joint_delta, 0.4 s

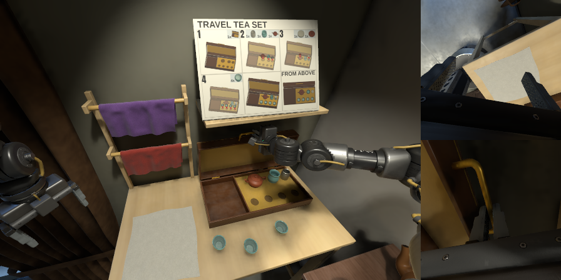R joints 79 65 -96 118 2 -55 1, 658 -363 302, 97 -2 -25, 25 -1 97, 9. L joints 127 44 -126 123 -69 17 -147, 448 317 261, 0 1 -100, 75 -66 0, 110. Torso joints 789. Base. Head -14 35. Camera 136 -22 682, 79 -20 -58, -25 -97 0

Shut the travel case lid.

R566528491565297486668497 L501501500501500499501500
